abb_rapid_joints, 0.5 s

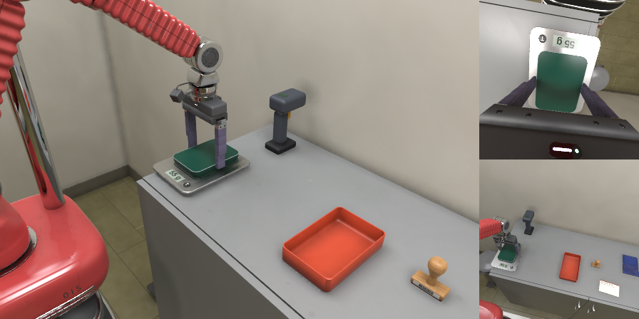R joints -84 22 105 0 54 -6, 73 525 43, 0 -1 -100, -100 0 0, 112. Camera 812 2 591, -64 56 -53, 66 76 0
MoveAbsJ [-84.2,21.6,105.1,0.0,53.8,-5.8], vmax, fine, tool0;
g_MoveTo 111.6;

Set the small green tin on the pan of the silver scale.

g_MoveTo 127.6;
